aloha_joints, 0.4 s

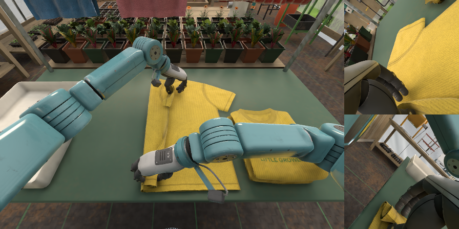R joints 72 29 -80 132 59 -53 8, 320 57 28, 0 22 -97, 0 97 22, 27, tips 15 26 124, 21 68 125, 4 67 126. L joints 84 4 -59 55 64 -66 -30, 670 -10 29, 14 11 -98, -38 92 5, 26, tips 15 -26 124, 21 -68 125, 4 -67 125. Torso joints 188. Base. Head 0 50. Camera 198 0 436, 64 0 -77, 0 -100 0
[1.462, 0.076, -1.035, 0.962, 1.119, -1.145, -0.525, 0.27, 0.015, -0.026, 0.124, 0.021, -0.068, 0.125, 0.004, -0.067, 0.125, 1.262, 0.513, -1.398, 2.298, 1.023, -0.931, 0.144, 0.28, 0.015, 0.026, 0.124, 0.021, 0.068, 0.125, 0.004, 0.067, 0.126, 0.188, 0.000, 0.000, 0.000, 0.000, 0.874]

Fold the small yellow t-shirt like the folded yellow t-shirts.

[1.432, 0.090, -0.980, 0.948, 1.182, -1.118, -0.562, 0.26, 0.015, -0.028, 0.124, 0.021, -0.067, 0.126, 0.005, -0.067, 0.125, 1.331, 0.439, -1.410, 2.275, 1.058, -1.061, 0.202, 0.26, 0.015, 0.027, 0.124, 0.021, 0.066, 0.125, 0.004, 0.067, 0.126, 0.188, 0.000, 0.000, 0.000, 0.000, 0.872]
